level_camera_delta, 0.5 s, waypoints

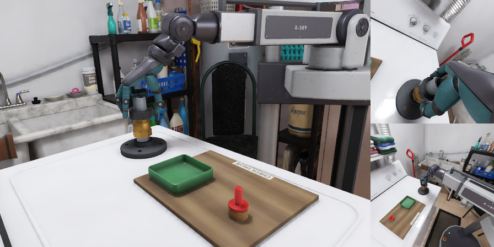R -123 179 686, 1 100 -1, -98 1 -22, 66, tips 15 7 122, 24 88 123, 7 88 123, -9 31 78, -18 32 70. Camera 287, -1 30 95, 100 4 0

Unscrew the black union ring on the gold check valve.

R499500500501624500499t500499500m500500500r500500500l500500500
